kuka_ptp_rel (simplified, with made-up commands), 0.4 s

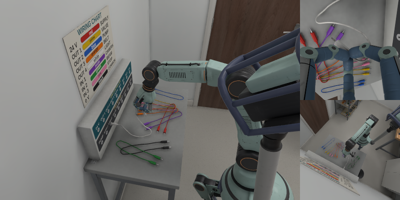R joints -1 3 87 0 64 30, 513 12 137, 23 1 -97, 86 -48 20, 2, tips 0 -9 130, 9 1 134, -8 1 134. Torso joints 89. Base. Camera 131 664 829, 35 -68 -64, -89 -45 -2

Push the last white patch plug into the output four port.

PTP_REL {A1 3.68, A2 -1.64, A3 1.32, A4 5.40, A5 -3.06, A6 22.27}
GRIP(0.0)
